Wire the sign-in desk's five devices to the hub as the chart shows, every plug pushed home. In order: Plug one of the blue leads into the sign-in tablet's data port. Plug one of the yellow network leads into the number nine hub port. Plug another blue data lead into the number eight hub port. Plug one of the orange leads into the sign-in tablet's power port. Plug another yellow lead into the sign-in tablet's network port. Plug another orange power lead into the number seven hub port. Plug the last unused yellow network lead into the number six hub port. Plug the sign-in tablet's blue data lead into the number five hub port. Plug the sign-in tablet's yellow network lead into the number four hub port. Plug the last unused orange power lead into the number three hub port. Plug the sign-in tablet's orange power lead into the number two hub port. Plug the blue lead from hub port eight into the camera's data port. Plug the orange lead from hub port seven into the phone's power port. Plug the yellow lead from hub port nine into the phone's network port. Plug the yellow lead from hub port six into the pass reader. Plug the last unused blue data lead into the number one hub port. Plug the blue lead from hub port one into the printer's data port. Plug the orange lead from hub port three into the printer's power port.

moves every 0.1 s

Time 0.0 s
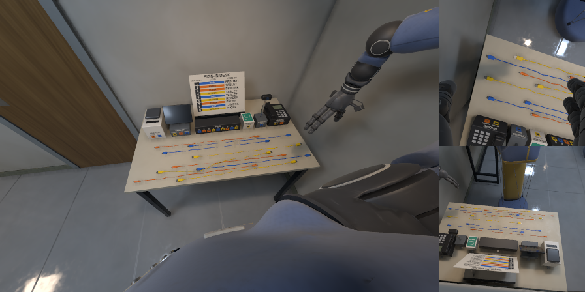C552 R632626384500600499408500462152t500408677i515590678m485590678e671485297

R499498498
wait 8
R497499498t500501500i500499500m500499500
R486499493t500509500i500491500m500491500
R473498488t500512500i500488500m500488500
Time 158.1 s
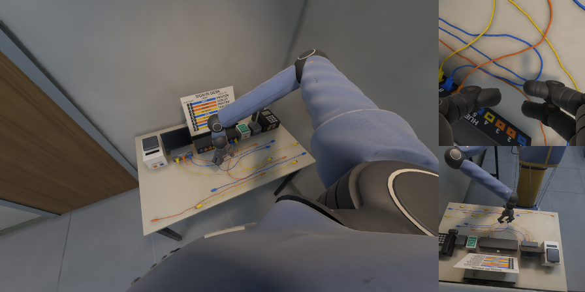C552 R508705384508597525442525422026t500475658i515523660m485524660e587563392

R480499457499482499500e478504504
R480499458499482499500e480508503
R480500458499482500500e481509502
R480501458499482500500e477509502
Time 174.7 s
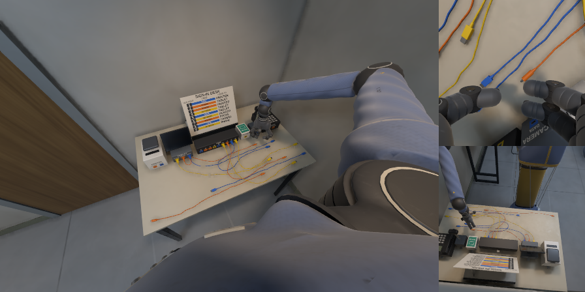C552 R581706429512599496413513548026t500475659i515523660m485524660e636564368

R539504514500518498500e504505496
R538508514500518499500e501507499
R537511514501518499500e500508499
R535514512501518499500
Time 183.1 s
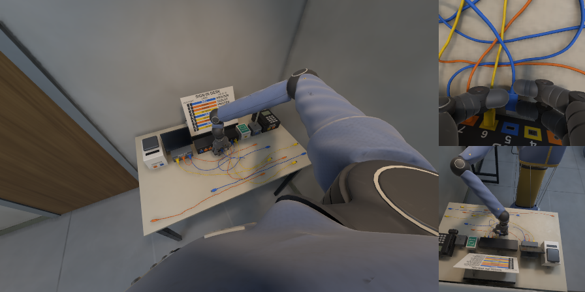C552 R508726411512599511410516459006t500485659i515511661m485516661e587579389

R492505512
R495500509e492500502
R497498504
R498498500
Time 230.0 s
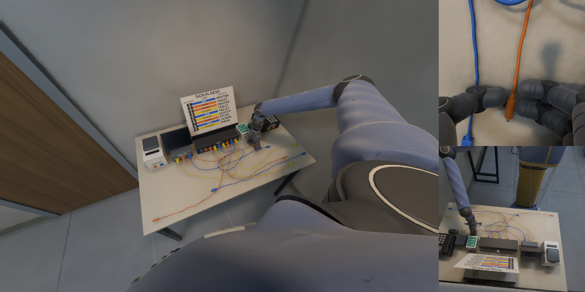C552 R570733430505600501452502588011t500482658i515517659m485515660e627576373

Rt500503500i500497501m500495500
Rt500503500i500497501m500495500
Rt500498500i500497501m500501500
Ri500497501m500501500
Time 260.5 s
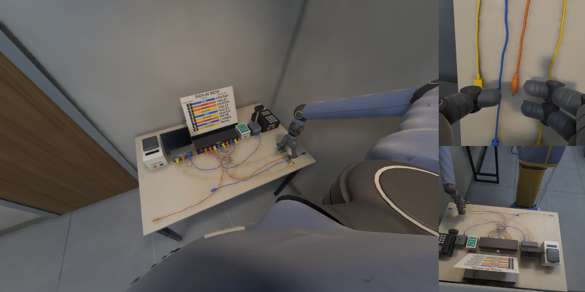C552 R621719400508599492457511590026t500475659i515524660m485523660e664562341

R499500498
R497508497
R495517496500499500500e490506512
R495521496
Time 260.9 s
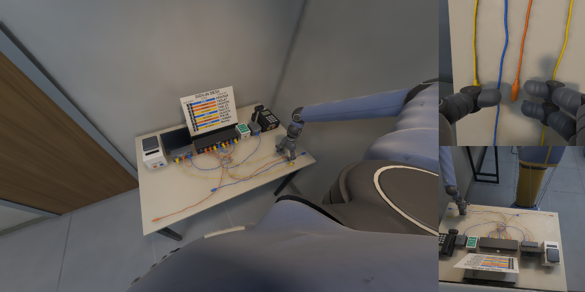C552 R620724399508599492456511589026t500475659i515524660m485523660e662563343

R496520497500499500500
R498517496
R499513498501499500500
R500509498
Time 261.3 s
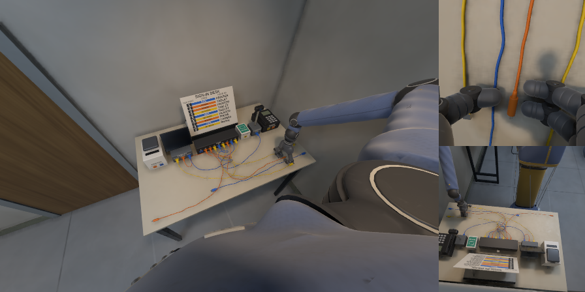C552 R620732398509599492455511589026t500475659i515523660m485523660e659566346

R500506499
hold
R500502497
Ri500502503m500502501
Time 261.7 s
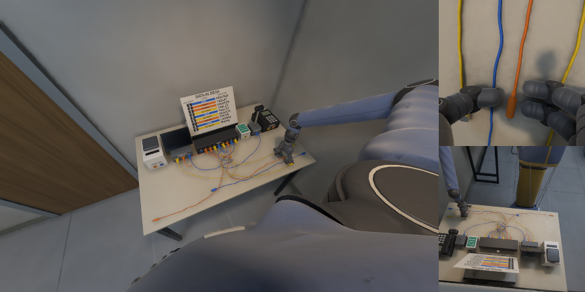C552 R620733399508599493455510589025t500475659i515522658m485522659e659567347

R500502497499500499500
hold
Ri500503503
Rt500505500i500499503m500497501
Rt500506500i500497502m500496501
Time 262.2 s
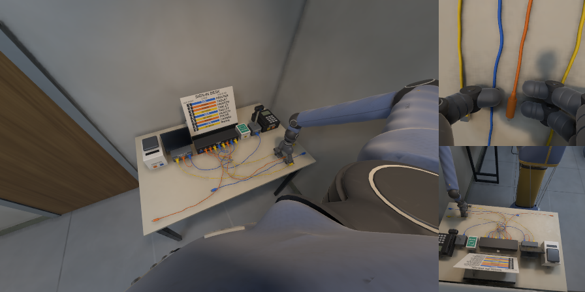C552 R620733399508599493456510589024t500476659i515522658m485522659e659567347

R500502497m500496501
Rt500504499i500497501m500495500
Rt500503500i500497502m500495501
Rt500503500i500497501m500495500
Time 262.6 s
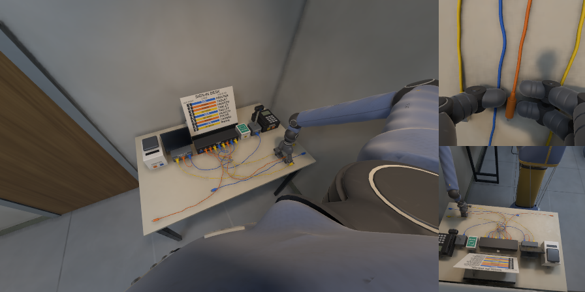C552 R620733399508599492455511589013t500481658i515518658m485516660e659567347

Rt500503500i500497501m500495500
Rt500504500i500497501m500495500
Ri500497501m500496500
Rt500498500i500497502m500501500
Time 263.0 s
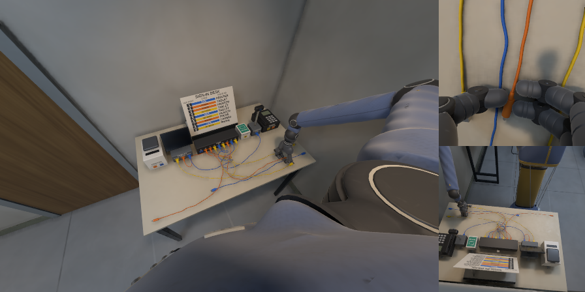C552 R620733399509599492455511589006t500484659i515514658m485511660e658567347

Ri500497501m500501500
Ri500497501
Ri500497502
Ri500497502
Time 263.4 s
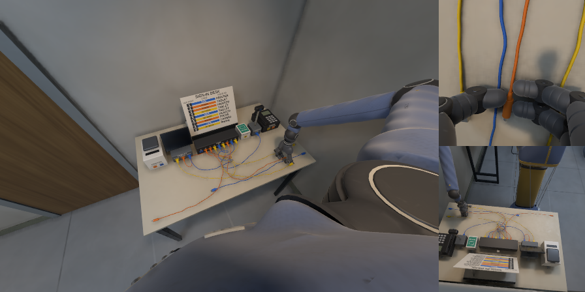C552 R620733399509599492455511589006t500482658i515510658m485511659e658567347

Ri500497502
Ri500497502
Ri500497502
Ri500496501
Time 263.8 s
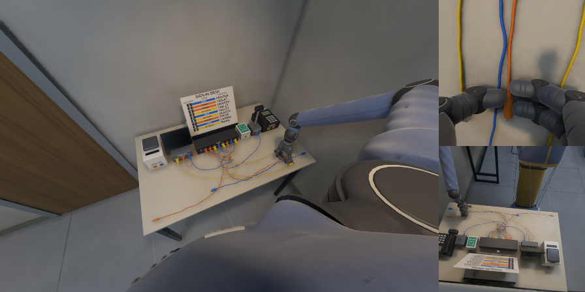C552 R620733399509599492455511589004t500482658i515505659m485511659e658567347

Rt500504500i500499500m500498500
Rt500504499
hold
Rt500504499m500498499
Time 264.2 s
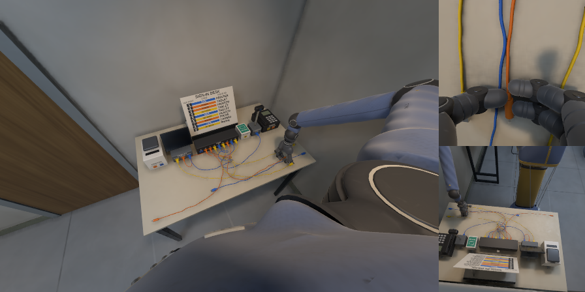C552 R620733399509599492455511589002t500483658i515505659m485511659e658567347

hold
hold
Ri500499500m500497499
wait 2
Rt500505498i500498499m500496499
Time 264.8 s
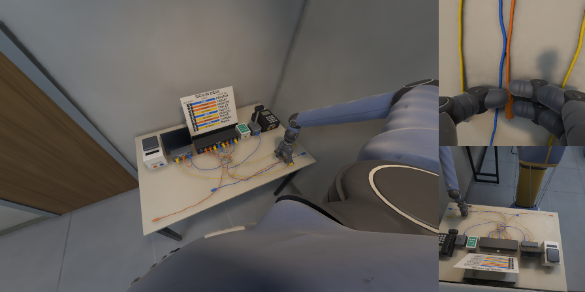C552 R620733399509599492455511589002t500484658i515505659m485511659e658567348

Ri500497499
Rt500506498
Rm500495498
R499497499t500507497i500496498m500494498
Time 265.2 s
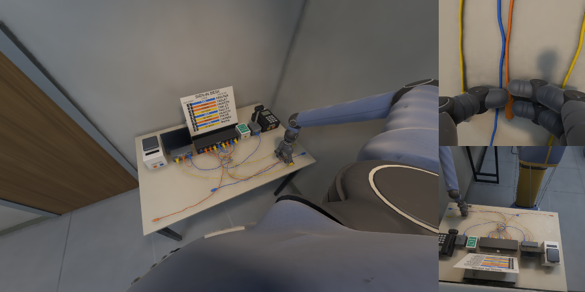C552 R620733399509599492455511589001t500484658i515504659m485511659e658567348

R499492499
R499485499t500508496i500495497m500493497
R499479498m500492497
R500474498t500508496
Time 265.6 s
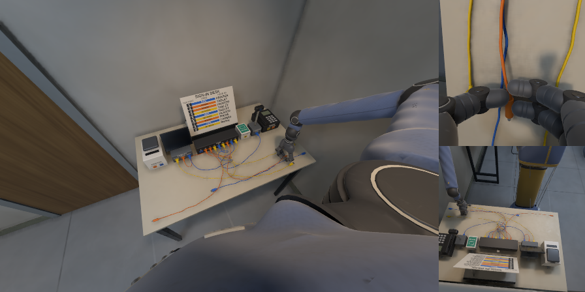C552 R620726398509599492455511589000t500485658i515504659m485511660e660565345

R499474499i500495498
R500483499t500510495i500494497m500491496
Rt500511494i500493496m500490495
Rt500510495i500494497m500491496
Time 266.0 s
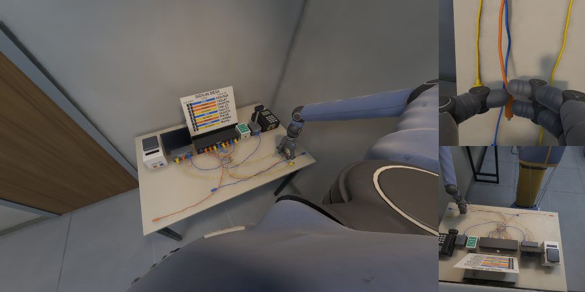C552 R620721399509599492455511589000t500485659i515503659m485511660e663563342

Rt500509495m500492496
hold
R499497498m500491496
R499492501500497500500e498496503
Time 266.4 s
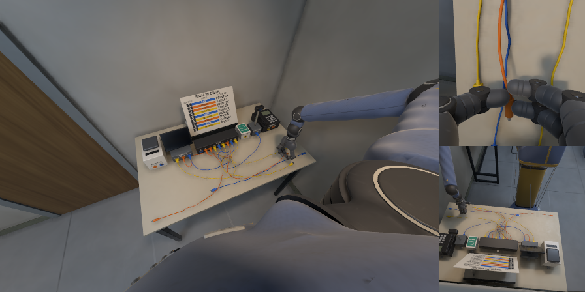C552 R620721398509599492455511589000t500485659i515503659m485511661e663563342

R500482506500491499500
R500475510499486499500
R501472513499483498500t500510494i500493496
R502473518499482498500t500512493i500492496m500489495
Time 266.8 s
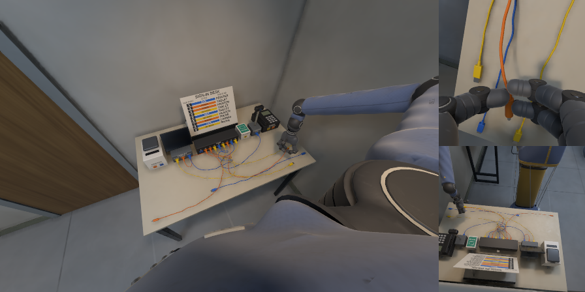C552 R620711404512599494437513576000t500485659i515503659m485510661e663559342

R502476522499483498500t500514492i500491495m500488494
R502480525499483497500t500515490i500489493m500486492
R503485527499482497500t500517489i500488492m500485491
R503488530499482498500m500484491e486497517
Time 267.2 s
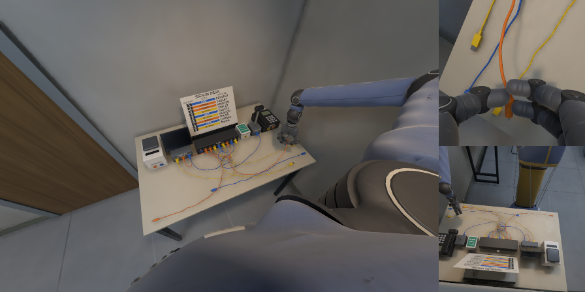C552 R622704416516599496419516557000t500486659i515502660m485510661e661558346

R503491530499483498500t500518488i500488492e484497519
R502494530500483497500
R503497530501483497500i500487492m500483491
R503499530501482497500
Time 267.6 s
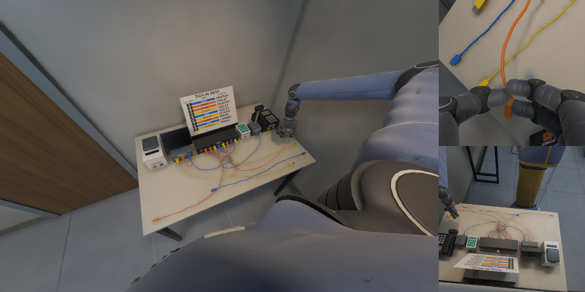C552 R623702430520598500408519534000t500486659i515502660m485510661e655556352

R504501530501482497500
R503503530501483498500t500519487i500487491m500483490
R503507529501483498500e481504518
R502512526501482498500
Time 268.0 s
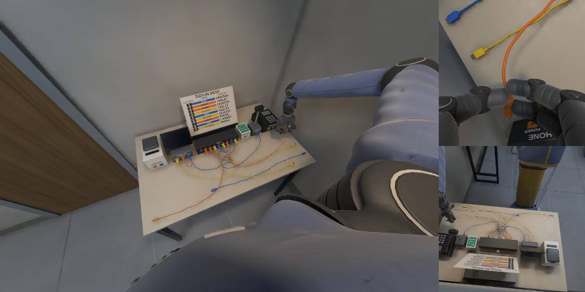C552 R625704442522598504403521511000t500486660i515502660m485510661e648557359

R502516523502482498500
R502522518502483498500
R501526513502483498500e490521506
R500528511502482498500
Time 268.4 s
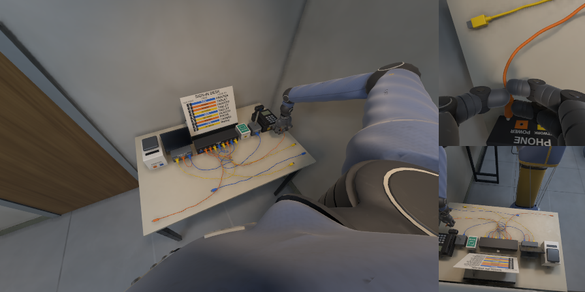C552 R626716452522597512405524483000t500486660i515502660m485510661e642562363

R500528510502482498500
R496523513502486499500
R494517515502492500500
R493510515
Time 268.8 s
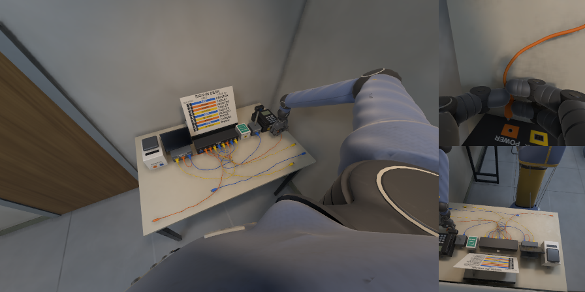C552 R625725458521596517409526467000t500486660i515502660m485510661e637568367

R493505512501499500500
R495500509t500518488i500488492m500484491
Rt500515491i500491494m500487493
Rt500511493i500493496m500490495
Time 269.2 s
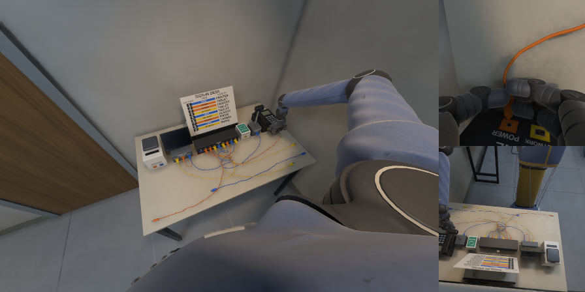C553 R623727462521596517409526466000t500486660i515502660m485510661e633570369

Rt500510494i500494497
Ri500494496
R499499500500499500500
R498500502499498499500
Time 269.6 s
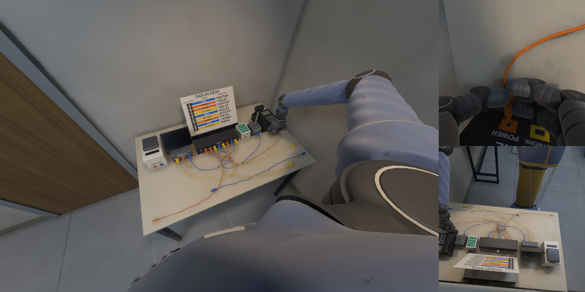C552 R623727463521596518410526465000t500486660i515502660m485510661e633571369

R498500504499497499500
R497499504
R497498503
R497497502
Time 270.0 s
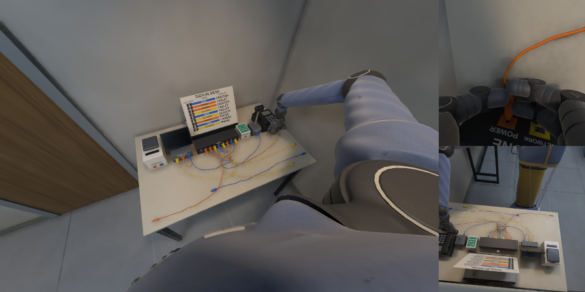C553 R622727465521596517411526463000t500486660i515502660m485510661e630571371

R498497502
R498498502
R498498502t500511493
Rt500513491i500492494m500489494
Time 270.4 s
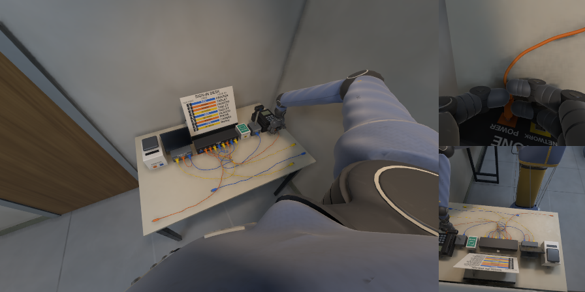C552 R622727466521596517411526463000t500485660i515502660m485510661e629572372

Rt500515490i500490493m500487493
Rt500516489i500489492m500486492
Rt500518488i500488492m500485491
R499498501t500520487i500487491m500483491
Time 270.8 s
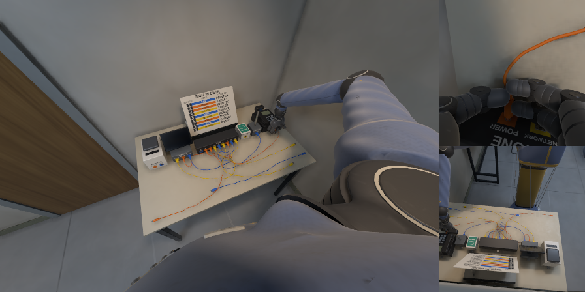C552 R622727466521596517411526463000t500486660i515502660m485510661e629572372

R498498503
R497497505m500483490
R495497507
R495497508
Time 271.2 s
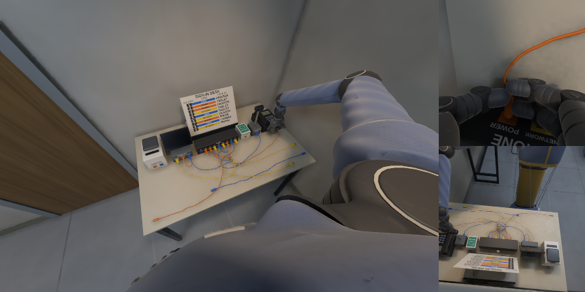C552 R622727467521596517411526463000t500486660i515502660m485510661e628572373

R494497509
R495497508
hold
R497498504
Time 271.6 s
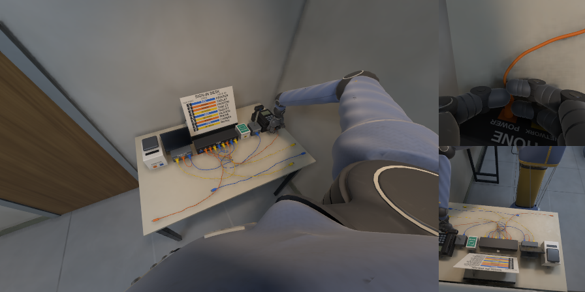C552 R621727468521596517411526463000t500486660i515502660m485510661e627573374

R499498500
R499498499
R499498499
hold
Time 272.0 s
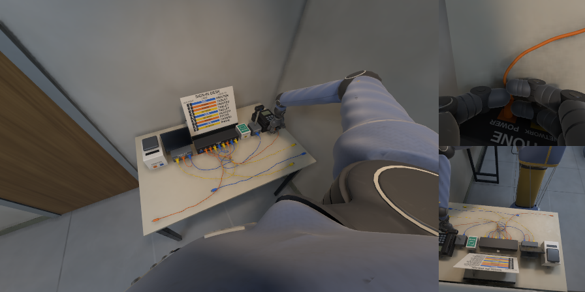C552 R621727467521596518411526463000t500486660i515502660m485510661e628572372

hold
R499498499t500517488i500490492m500485491
Rt500507494i500501497m500496496
Rt500495499i500515500m500507499
Rt500490501i500519501m500512500
Rt500490501i500518501m500512500
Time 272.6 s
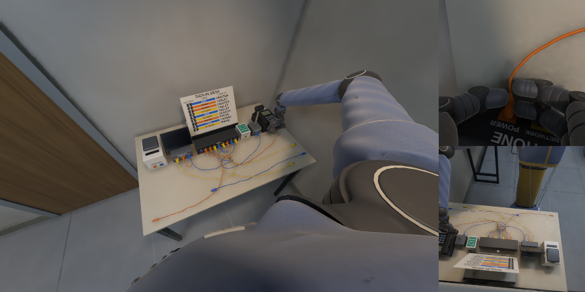C553 R621727467521596517411526463010t500482659i515514659m485515660e628572372

R500498499t500493499i500509500m500507500
Rt500498499i500502500m500502500
R500497498t500501499
R500493498
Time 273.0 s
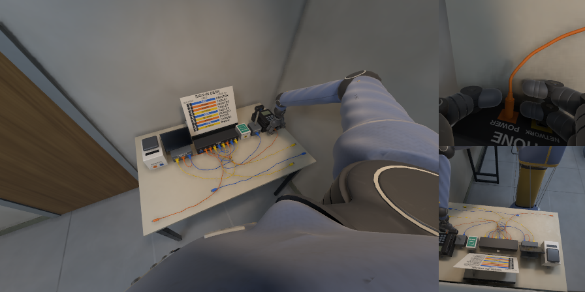C553 R622727467521596517411526463024t500476659i515522660m485522660e628572372

R500489498e497496502
R501485495
R503480491
R507474484
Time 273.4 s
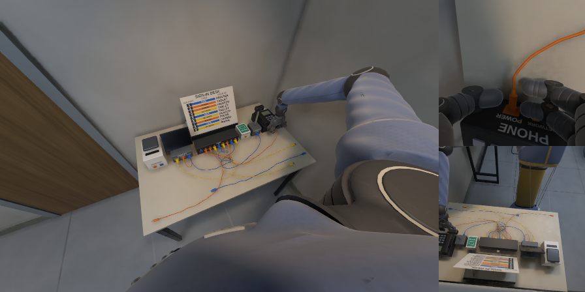C553 R622722466521596518411526463022t500477658i515522660m485522660e632568370

R508473480
R505481486
R501493494
hold
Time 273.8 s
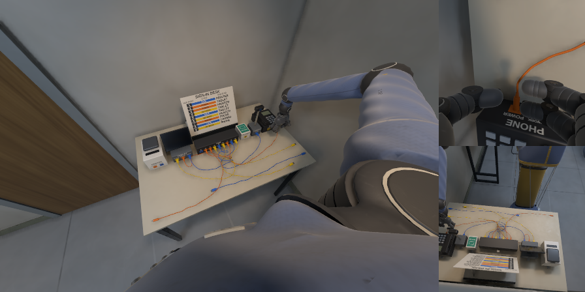C552 R624715461521596518411526463022t500477658i515522660m485522660e639563366

hold
hold
R500497498
R500496498
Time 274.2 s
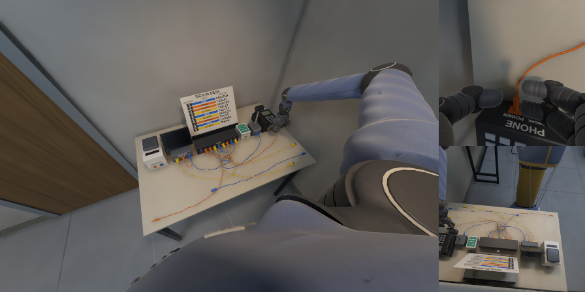C553 R625715460521596517411526463022t500477658i515522660m485522660e639563365

R500496498
hold
hold
hold
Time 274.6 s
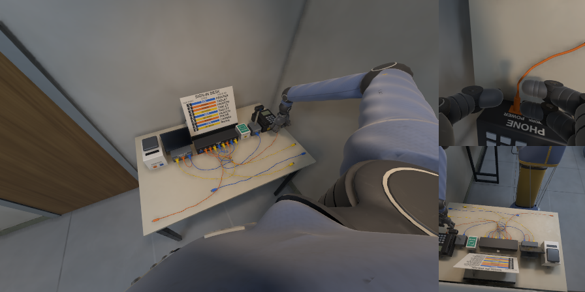C552 R625715461521596517411526463022t500477658i515522660m485522660e639563366

R505491491500502500500t500498500i500502500m500502500
R510484484500505500500
R512483483500510500500
R509487486499515500500
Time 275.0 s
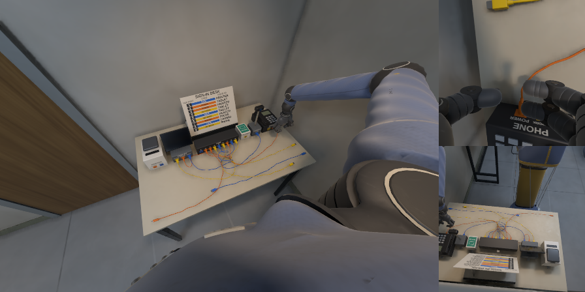C552 R628710456522596516408526470026t500475659i515523660m485523660e645561362

R508489487499518500500
R508490487499518500500e497500503
R509492486499518501500e498500502
R510493486499519501500
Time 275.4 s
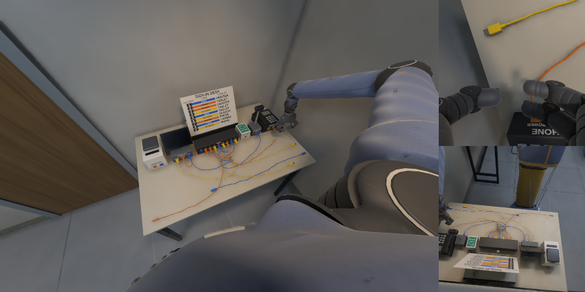C553 R632707450524597509403525496026t500475659i515523660m485524660e646560360

R511495484498519500500
R511496484499518500500
R510498485499518501500
R510501485499518501500
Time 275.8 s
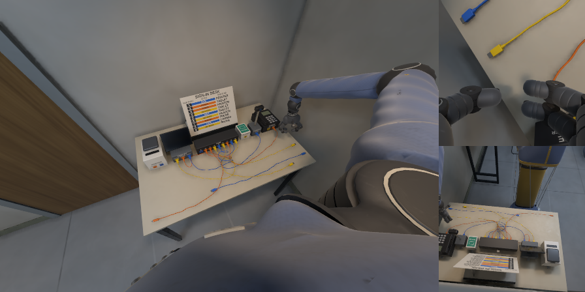C552 R637706444525597500406524523026t500475659i515523660m485524660e648561359

R509503486499518500500
R509505486499518500500
R509507486499518501500
R509508486500518501500
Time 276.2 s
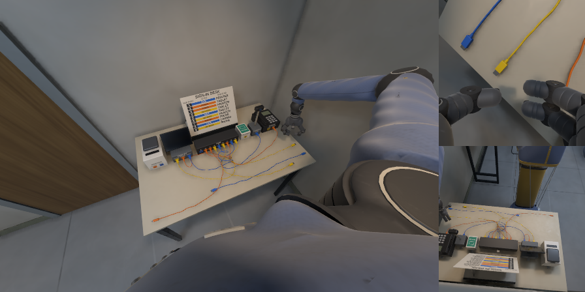C552 R641708439523597493414524545026t500475659i515523660m485524660e648564358

R509508487500518501500e496507503
R509509487500518501500
R508509489500518501500
R508511488500518501500
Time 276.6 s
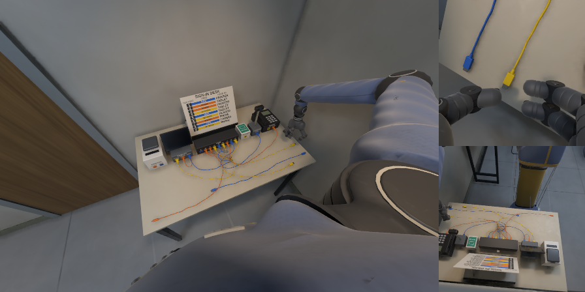C552 R645713433519597487431523569026t500475659i515523660m485524660e649566357

R507511489500518501500
R507510489500517501500
R504505493500510500500
R501500496500503500500
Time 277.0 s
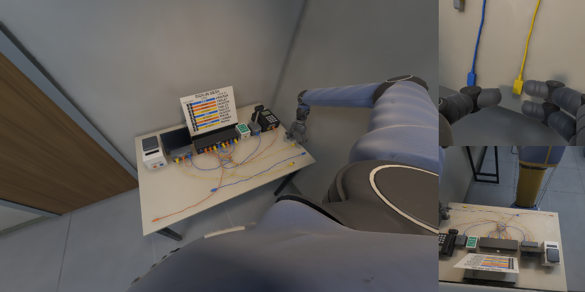C552 R648718429515597483448522583026t500475659i515523660m485524660e649569356

hold
hold
hold
R500498499
R500499499
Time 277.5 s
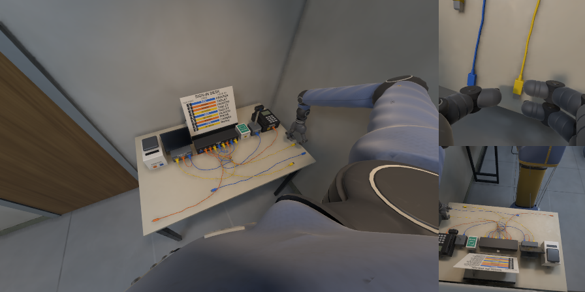C552 R648718429514597483449522583026t500475659i515523660m485524660e649569356

R499499500
hold
hold
hold
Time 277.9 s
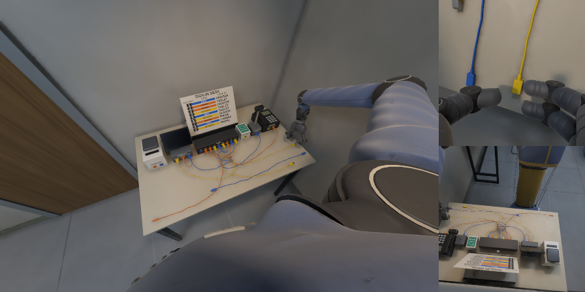C552 R648718430514597483449522583026t500475659i515523660m485524660e649569357

R500508497500501500500
R501519496
R500522496500501500500
R500519497
